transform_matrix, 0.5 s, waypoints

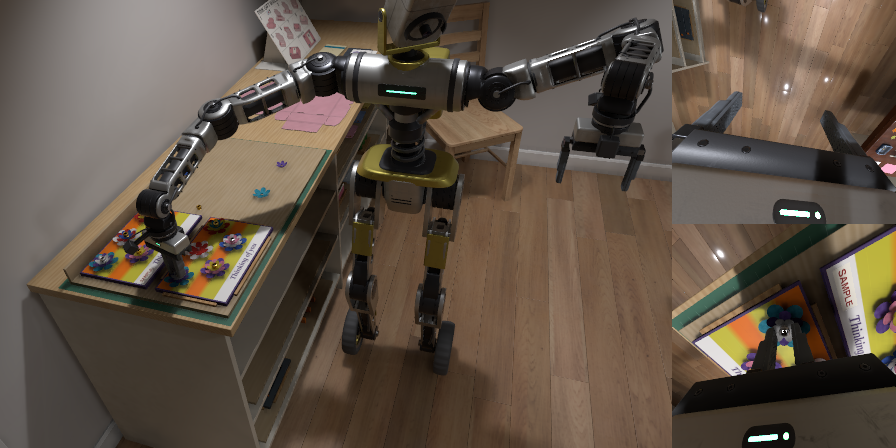R 517 -479 58, 0 0 -100, -25 -97 0, 21. L 323 428 349, 0 0 -100, 0 100 0, 110. Base. Camera 1275 218 949, -73 -26 -63, -30 95 -4
right matrix: 0.968 -0.251 0.000 0.517 -0.251 -0.968 0.005 -0.479 -0.001 -0.005 -1.000 0.058; gripper: 0.021
left matrix: -1.000 -0.002 0.001 0.323 -0.002 1.000 0.000 0.428 -0.001 0.000 -1.000 0.349; gripper: 0.110
base: 0.000 0.000 0.000

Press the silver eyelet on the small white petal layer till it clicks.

right matrix: 0.968 -0.251 -0.002 0.517 -0.251 -0.968 -0.003 -0.479 -0.001 0.004 -1.000 0.066; gripper: 0.000
left matrix: -1.000 -0.002 0.001 0.323 -0.002 1.000 0.001 0.428 -0.001 0.001 -1.000 0.349
